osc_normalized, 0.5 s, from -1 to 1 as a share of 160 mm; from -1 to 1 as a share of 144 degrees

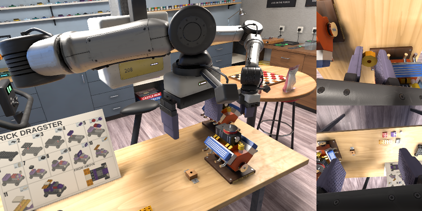R 603 -148 432, 0 0 -100, 0 -100 0, 94. L 354 364 175, 0 0 -100, 94 -35 0, 24. Base. Camera 889 -380 645, -79 43 -43, 51 85 -8

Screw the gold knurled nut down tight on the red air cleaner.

[0.000, 0.000, 0.000, 0.000, 0.000, 0.000, -1.00, 0.244, -0.725, 0.308, -0.002, 0.001, 0.033, 1.00, 0.000, 0.000, 0.000]
